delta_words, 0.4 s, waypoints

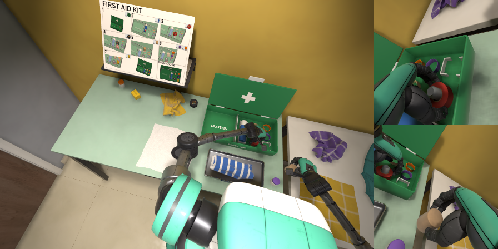R 568 876 254, 4 99 11, 43 -12 90, 33, tips 15 21 124, 24 70 125, 6 69 125, -10 43 56, -22 42 51. L 457 990 451, 0 100 0, -90 0 -44, 46, tips 15 -15 124, 24 -76 125, 6 -76 125, -10 -43 56, -22 -42 51. Base. Camera 1019, 5 87 48, 100 -5 0

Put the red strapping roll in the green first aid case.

R close 14t502520495i499490497m500491497r499500500l501499500 L down 3 ccw 1 close 15t501491499i499504500m500504499r500500500l501501501 B500500500
